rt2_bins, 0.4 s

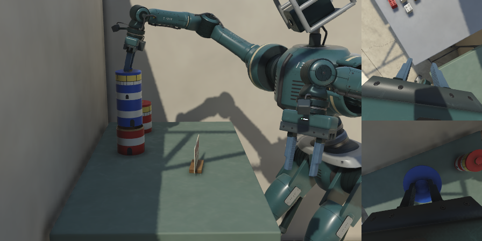R 538 -464 343, 22 -12 -97, -49 -87 0, 33. L 435 460 243, 22 11 -97, 42 -91 0, 48. Base. Camera 1042 1184 602, -39 -88 -27, -91 40 0

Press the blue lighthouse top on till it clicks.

0 127 128 120 128 128 128 255 128 128 128 128 128 128 143 128 128 128
